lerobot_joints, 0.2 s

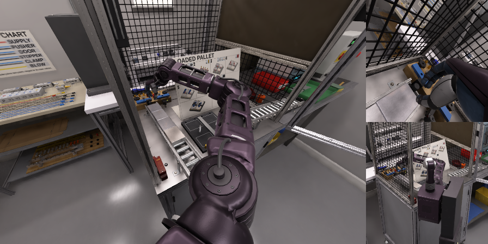R joints 73 85 -63 93 75 -58 20, 501 -473 115, 14 -2 -99, 98 -17 14, 21, tips 12 23 105, 20 56 105, 6 56 105, -9 34 55, -18 33 50. Torso joints 624. Base. Head -60 43. Camera 91 -75 450, 36 -63 -68, -87 -50 0
{"j1.pos": 73.3, "j2.pos": 85.3, "j3.pos": -63.0, "j4.pos": 92.9, "j5.pos": 75.4, "j6.pos": -57.5, "j7.pos": 19.7, "grip.pos": 25, "thumb_x.pos": 12.4, "thumb_y.pos": 22.7, "thumb_z.pos": 104.6, "index_x.pos": 20.0, "index_y.pos": 56.0, "index_z.pos": 105.0, "middle_x.pos": 5.8, "middle_y.pos": 55.7, "middle_z.pos": 105.1, "ring_x.pos": -8.5, "ring_y.pos": 33.9, "ring_z.pos": 55.2, "little_x.pos": -17.6, "little_y.pos": 32.6, "little_z.pos": 49.7, "t1.pos": 623.9, "forward.pos": 0.0, "left.pos": 0.0, "turn_left.pos": 0.0, "pan.pos": -60.2, "tilt.pos": 43.0}

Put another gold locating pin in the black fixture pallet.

{"j1.pos": 74.9, "j2.pos": 77.5, "j3.pos": -62.1, "j4.pos": 83.3, "j5.pos": 66.9, "j6.pos": -61.0, "j7.pos": 25.4, "grip.pos": 26, "thumb_x.pos": 12.5, "thumb_y.pos": 22.8, "thumb_z.pos": 104.6, "index_x.pos": 20.0, "index_y.pos": 55.8, "index_z.pos": 105.0, "middle_x.pos": 5.8, "middle_y.pos": 55.6, "middle_z.pos": 105.1, "ring_x.pos": -8.6, "ring_y.pos": 33.9, "ring_z.pos": 55.2, "little_x.pos": -17.3, "little_y.pos": 32.5, "little_z.pos": 49.7, "t1.pos": 623.9, "forward.pos": 0.1, "left.pos": 0.0, "turn_left.pos": 0.0, "pan.pos": -60.2, "tilt.pos": 43.0}
